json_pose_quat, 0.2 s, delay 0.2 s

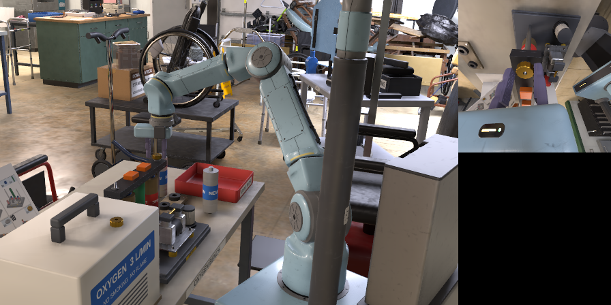R 612 -38 245, -1 1 -100, -79 -61 0, 34. Base. Camera -419 925 735, 59 -74 -32, -77 -64 4
{"arm": {"position": [0.612, -0.038, 0.245], "rotation": [0.001, -0.897, 0.443, 0.005], "gripper": 0.034}, "base": [0.000, 0.000, 0.000]}

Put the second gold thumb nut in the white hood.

{"arm": {"position": [0.608, -0.026, 0.245], "rotation": [0.000, -0.648, 0.762, 0.004]}}
